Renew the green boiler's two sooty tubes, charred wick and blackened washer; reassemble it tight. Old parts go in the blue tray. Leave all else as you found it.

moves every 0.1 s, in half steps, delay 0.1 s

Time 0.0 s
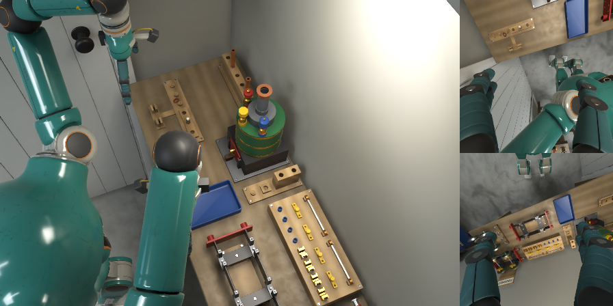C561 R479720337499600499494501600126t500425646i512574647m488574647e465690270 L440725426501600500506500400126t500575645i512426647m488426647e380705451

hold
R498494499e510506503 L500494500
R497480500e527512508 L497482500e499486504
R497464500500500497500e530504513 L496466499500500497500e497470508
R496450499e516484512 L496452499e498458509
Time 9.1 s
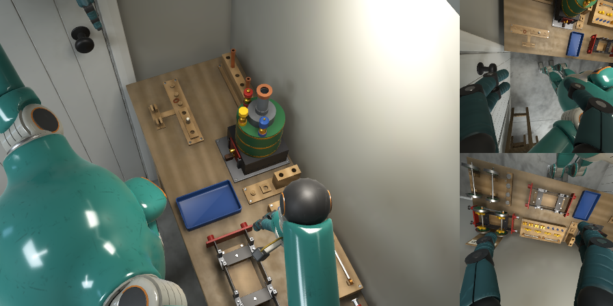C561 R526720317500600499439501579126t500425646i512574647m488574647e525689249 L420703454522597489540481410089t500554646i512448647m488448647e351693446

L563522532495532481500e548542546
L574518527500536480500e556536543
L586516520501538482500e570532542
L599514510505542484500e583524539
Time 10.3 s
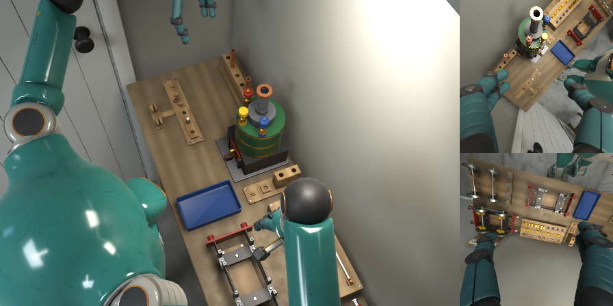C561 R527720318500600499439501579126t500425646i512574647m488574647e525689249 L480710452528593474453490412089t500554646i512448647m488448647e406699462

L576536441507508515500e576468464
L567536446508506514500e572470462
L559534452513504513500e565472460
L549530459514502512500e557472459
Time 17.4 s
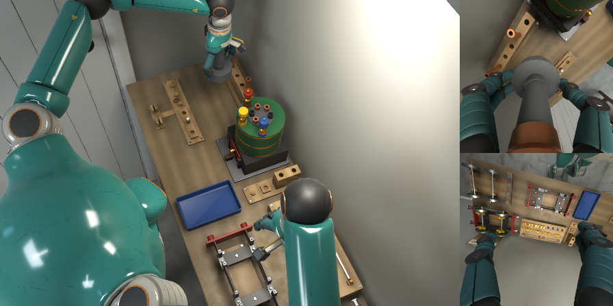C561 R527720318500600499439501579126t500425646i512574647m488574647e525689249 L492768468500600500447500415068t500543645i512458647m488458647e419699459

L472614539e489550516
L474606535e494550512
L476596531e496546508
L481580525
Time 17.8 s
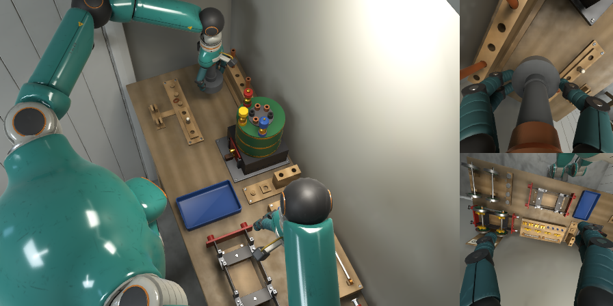C561 R527720318500600499439501579126t500425646i512574647m488574647e525689249 L486793476500600500447500415068t500543645i512458647m488458647e417710462

L488560517
L492544509
L495536504
L498532501
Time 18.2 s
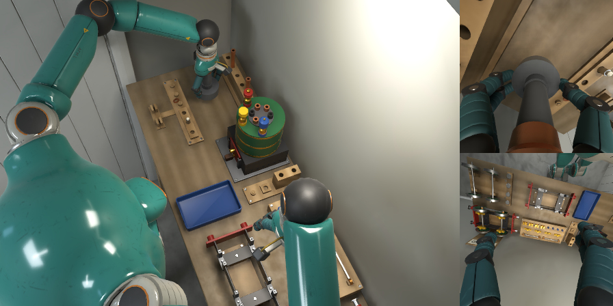C561 R527720318500600499439501579126t500425646i512574647m488574647e525689249 L484806479500600500447500415068t500543645i512458647m488458647e417718463

L500528500
L500516500
L502506499t500478496i500518498m500518498
Lt500492500i500506500m500506500
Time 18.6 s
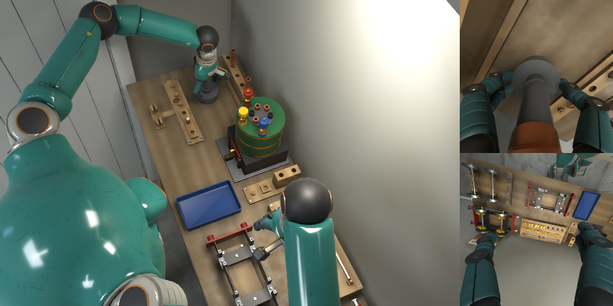C561 R527720318500600499439501579126t500425646i512574647m488574647e525689249 L484811480500600500447500415068t500543645i512458647m488458647e419721463

Lt500501500i500499500m500499500
Lt500502500i500498500m500498500
Lt500503500i500497500m500497500
Lt500503500i500496500m500496500
Lt500509500i500491500m500491500
Lt500507500i500493500
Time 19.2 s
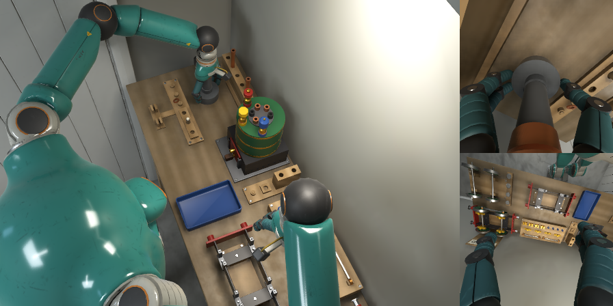C561 R527720317500600499439501579126t500425646i512574647m488574647e525689249 L484811479500600500447500415076t500547646i512454647m488454647e419722463

Lm500495500
hold
hold
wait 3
L500472500
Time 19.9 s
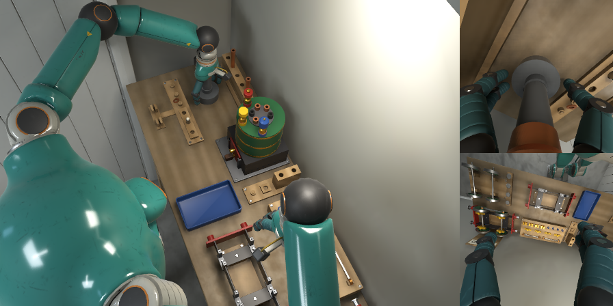C561 R527720317500600499439501579126t500425646i512574647m488574647e525689249 L484811479500600500447500415089t500554646i512448647m488447647e419722463

L501438502t500492500i500504500m500503500
L501404502t500485500i500512500m500511500
L500386500500496500500t500487500m500511500e483438498
L506380495500482500500t500493500i500512500m500511500
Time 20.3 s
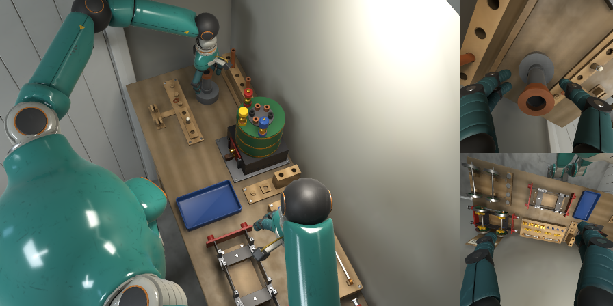C561 R527720318500600499439501579126t500425646i512574647m488574647e525689249 L484799480500600500447500415078t500546646i512452647m488451647e416715463

L510388490500464500500i500512500m500512500
L515414481500436500500t500498500i500512500m500512500
L520440474500414500500t500491500i500512500m500512500
L522456470501406502500t500488500i500512500m500512500e521468484
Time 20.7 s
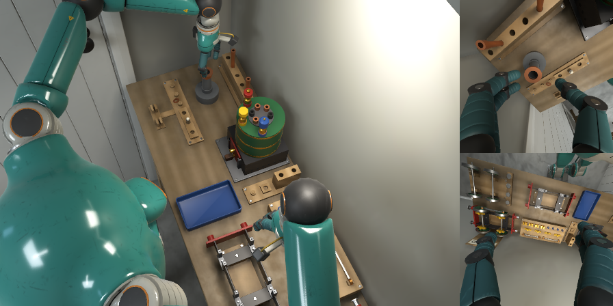C561 R526720317500600499439501579126t500425646i512574647m488574647e525689249 L486774476500600500481500402054t500539646i512468647m488467647e414703462

L524460469501404502500t500488500i500513500m500513500e522468483
L525462470502402499500t500487500i500506500m500511500e521470484
L522464470502402499500t500488500i500506500m500506500e519474485
L522460470502404499500t500494500m500504500e518472484
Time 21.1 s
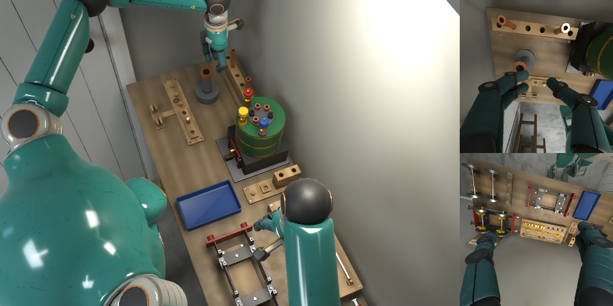C561 R527720317500600499439501579126t500425646i512574647m488574647e525689249 L491767470500600500543500410028t500525646i512480647m488480647e418697458

L521462471502404499500t500497499i500503499m500503499e518470481
L522464470500404500500t500498500i500502500m500502500
L524460472502404499500i500501500
L524464472502404499500t500499500
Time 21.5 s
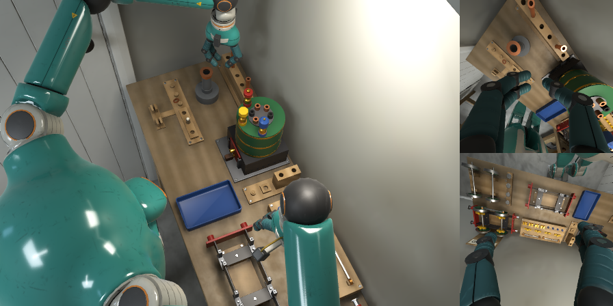C561 R527720317500600499439501579126t500425646i512574647m488574647e525689249 L496757463500600500595500469017t500518646i512484647m488484647e422691454

L524464469502402499500
L526468468500402500500e524470472
L527472466500404500500e528470468
L529476465502404499500e527474469
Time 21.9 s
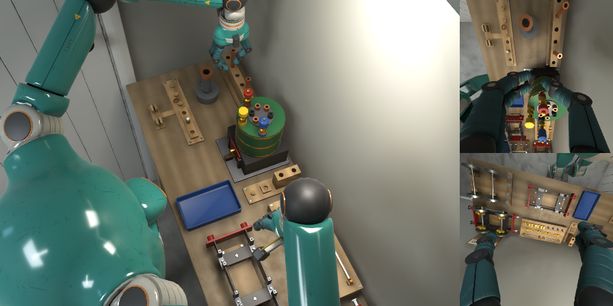C561 R527720318500600499439501579126t500425646i512574647m488574647e525689249 L501750456500600500591500541016t500517645i512484647m488484647e427685449

L530478464502404499500e528478468
L531488461500402500500e534482466
L534490459502404499500
L537498459502404499500
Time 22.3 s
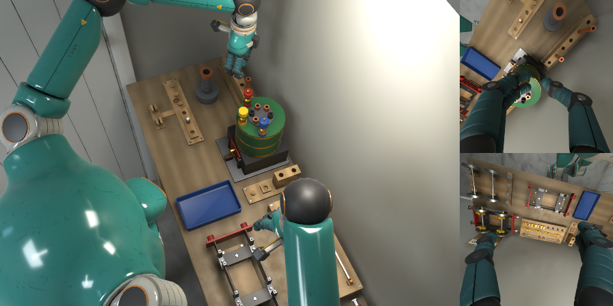C561 R527720318500600499439501579126t500425646i512574647m488574647e525689249 L508746448500600500541500591016t500517645i512484647m488484647e434679442

L540498457502404499500
L540504454500404500500
L540504454502404499500
L540506454502404499500
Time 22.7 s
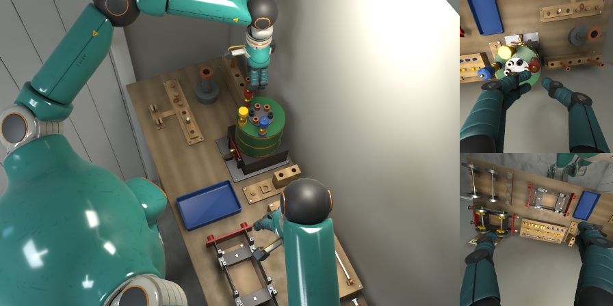C561 R527720317500600499439501579126t500425646i512574647m488574647e525689249 L516746438500600500469500595016t500517645i512484647m488484647e442678433

L539506455502406499500e542500450
L537506459502416499500e536502452
L532504466502428499500e527504459
L522504476499446498500
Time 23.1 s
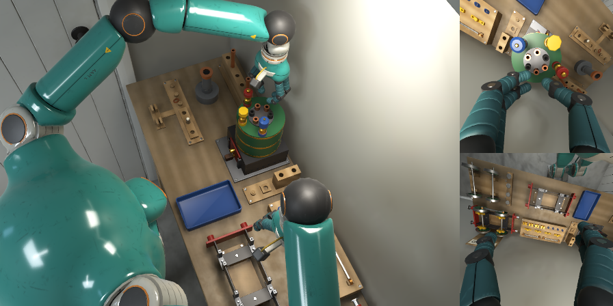C561 R527720317500600499439501579126t500425646i512574647m488574647e525689249 L525747429499600501417499556016t500517645i512484647m488484647e451678423

L514500482499462498500
L505502491500480500500
L503500498
hold
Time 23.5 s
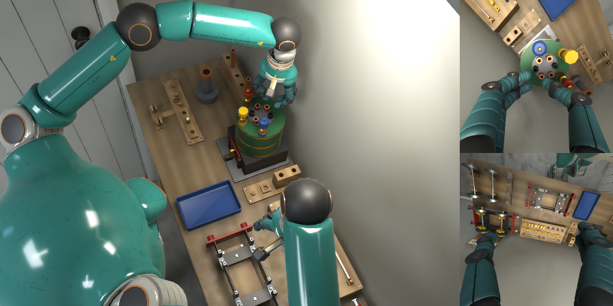C561 R527720317500600499439501579126t500425646i512574647m488574647e525689249 L527748426500600500406499534016t500517645i512484647m488484647e454679418

hold
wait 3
L500520500
L498542501
L498556501
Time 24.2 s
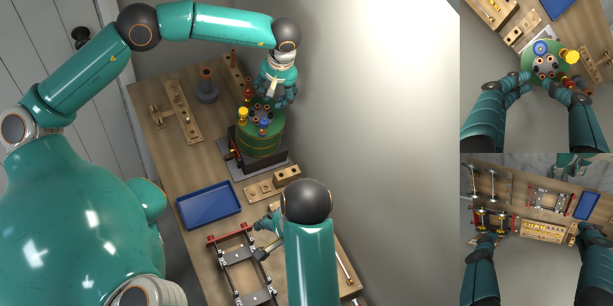C561 R527720317500600499439501579126t500425646i512574647m488574647e525689249 L527748425500600500406500535016t500517645i512484647m488484647e455679418

L499556498
L499548498
L499536498
L500520500
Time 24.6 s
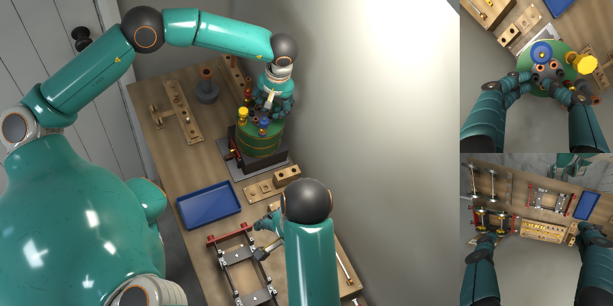C561 R527720318500600499439501579126t500425646i512574647m488574647e525689249 L527761425499600500406499535016t500517645i512484647m488484647e456683420

hold
hold
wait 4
L500504500
L500510500
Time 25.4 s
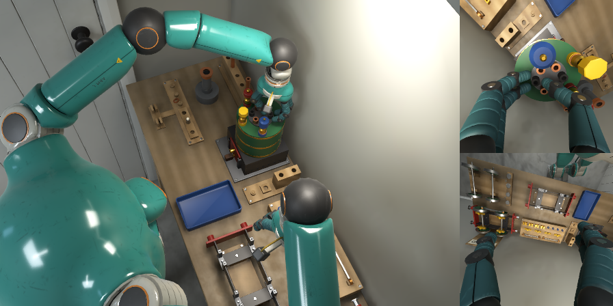C561 R527720317500600499439501579126t500425646i512574647m488574647e525689249 L527763425500600500406500535016t500517645i512484647m488484647e456684420

L500516500
L500516500
L500510500
hold
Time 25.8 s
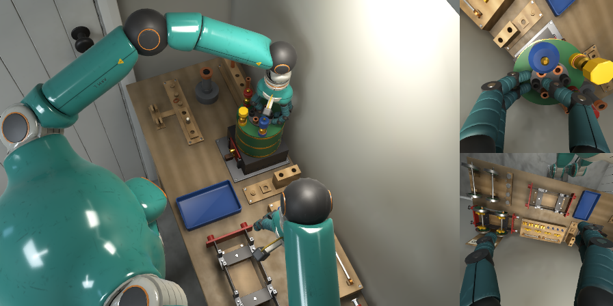C561 R527720317500600499439501579126t500425646i512574647m488574647e525689249 L527766425499600500406499535016t500517645i512484647m488484647e457685421

hold
Lt500496500i500505500m500505500
Lt500495500m500506500
Lt500495500i500506500m500506500
Lt500495500i500506500m500501499
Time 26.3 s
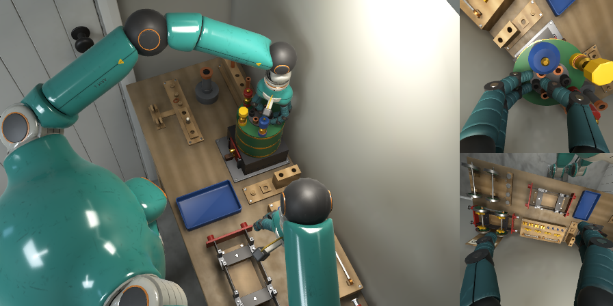C561 R527720317500600499439501579126t500425646i512574647m488574647e525689249 L527766425500600500406500535009t500514646i512488647m488487647e457685421

Lt500500499i500506500
Lt500501500i500506500
Lt500496499i500501499m500505499
Lt500492498i500502498m500507498
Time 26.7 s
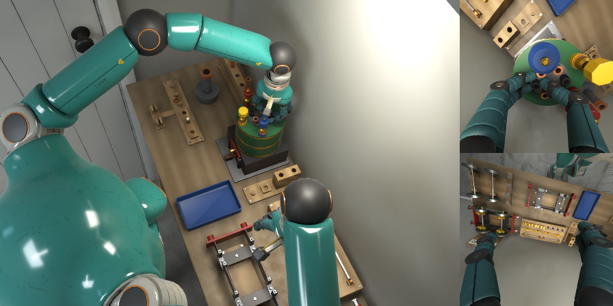C561 R527720318500600499439501579126t500425646i512574647m488574647e525689249 L527766425500600500406500535006t500514646i512494647m488487647e457685421

Lt500493498
Lt500495498
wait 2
L500494500
L500486500
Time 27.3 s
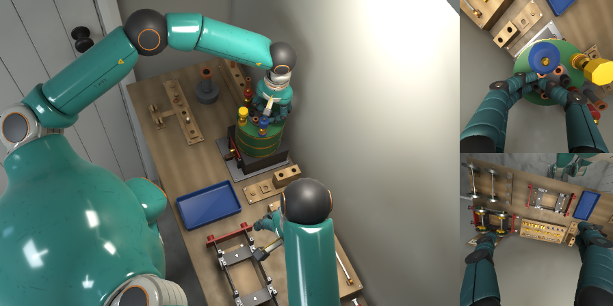C561 R527720317500600499439501579126t500425646i512574647m488574647e525689249 L527766425500600500406500535004t500511646i512495646m488487647e457685421

L500476500
L500470500
L500456500
L500442500
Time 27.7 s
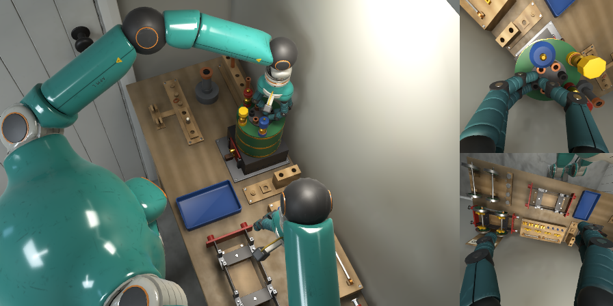C561 R527720317500600499439501579126t500425646i512574647m488574647e525689249 L527763425500600500406500535003t500511646i512495645m488487647e456683420

L500434500t500495498m500507498
L499436498t500494497i500501499m500508497
L500436500
L500442500
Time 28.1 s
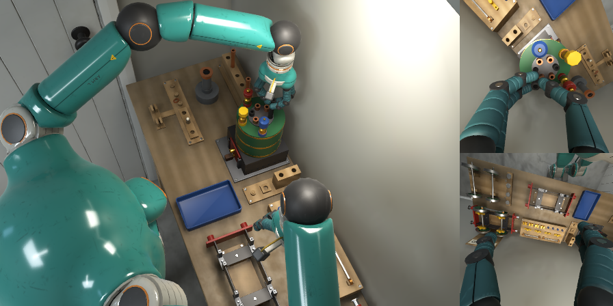C561 R527720317500600499439501579126t500425646i512574647m488574647e525689249 L527748425500600500406500535003t500511645i512495645m488487647e454679419

L500454500
L500468500
L500480500
L500488500
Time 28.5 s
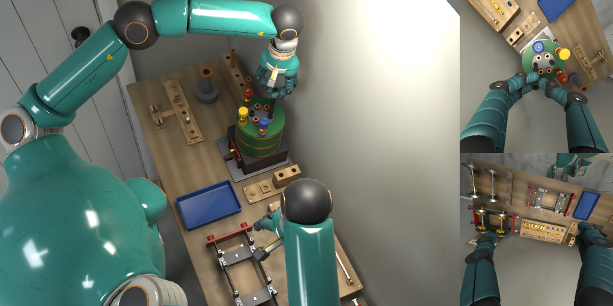C561 R527720317500600499439501579126t500425646i512574647m488574647e525689249 L527738425500600500406500535002t500511645i512496644m488487647e454677417

L500494500
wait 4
Lt500497499m500504499
Lt500499500m500501500
Lt500502500i500498500m500499500
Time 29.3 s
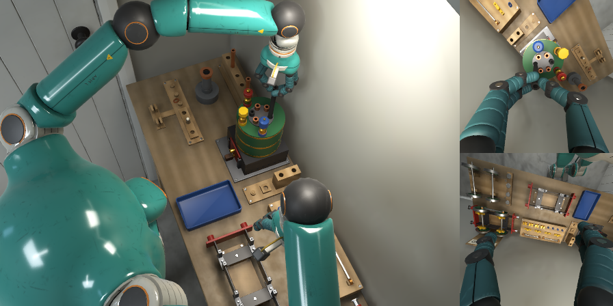C561 R527720318500600499439501579126t500425646i512574647m488574647e525689249 L527737425500600500406500535003t500511645i512496644m488487647e454677417

Lt500503499i500497500m500497499
Lt500504499i500495500m500496499
Lt500504500i500492501
Li500492502m500499500
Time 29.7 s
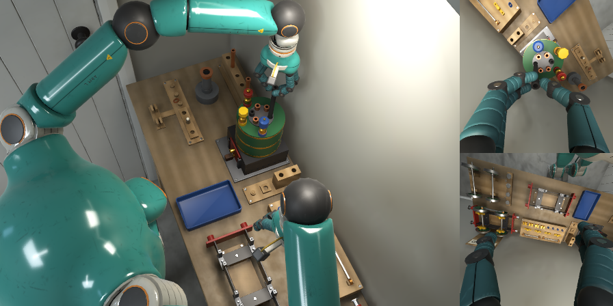C561 R527720317500600499439501579126t500425646i512574647m488574647e525689249 L527737425500600500406500535009t500514645i512493644m488484647e454677417

Li500493502
L501504502
L501508504
L499512508
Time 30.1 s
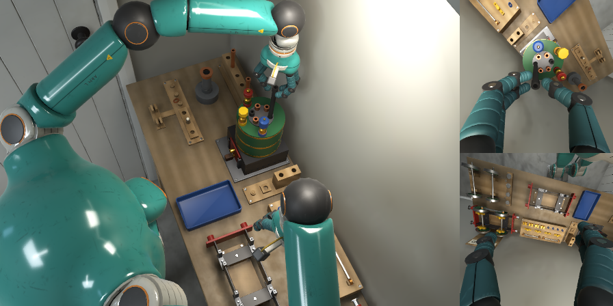C561 R527720317500600499439501579126t500425646i512574647m488574647e525689249 L527737426500600500406500535016t500517645i512485646m488483647e454677417

L499514508i500499500
L499510506
L500504503
hold
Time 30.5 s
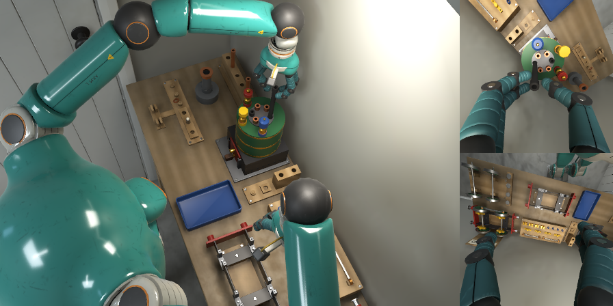C561 R527720318500600499439501579126t500425646i512574647m488574647e525689249 L527739427500600500406500535016t500517645i512484646m488483647e454678418

Lt500496500i500504500m500505499
Lm500506499
Lt500496500i500504500m500506500
L500500500t500496500i500504500m500505500
Lt500496500i500504500m500502500
